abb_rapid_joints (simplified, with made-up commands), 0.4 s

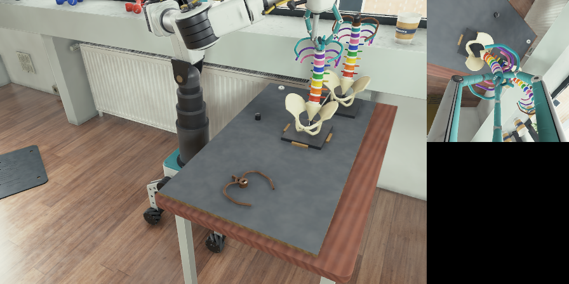R joints 103 42 -78 83 -67 90 137, 574 -63 1099, 0 44 -90, 1 90 44, 24, tips 0 -17 199, 18 10 199, -16 9 199. Torso joints 288. Base. Camera 825 -1169 1451, -43 71 -55, 87 50 -4
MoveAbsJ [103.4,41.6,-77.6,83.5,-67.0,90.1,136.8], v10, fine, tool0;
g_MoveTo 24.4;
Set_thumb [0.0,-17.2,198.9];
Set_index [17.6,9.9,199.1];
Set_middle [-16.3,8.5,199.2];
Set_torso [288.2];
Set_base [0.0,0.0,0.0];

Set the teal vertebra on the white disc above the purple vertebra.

MoveAbsJ [103.6,40.6,-78.5,83.5,-68.1,90.3,137.6], v30, fine, tool0;
g_MoveTo 9.5;
Set_thumb [1.0,-7.1,195.9];
Set_index [3.3,0.8,194.1];
Set_middle [-3.8,1.3,195.2];
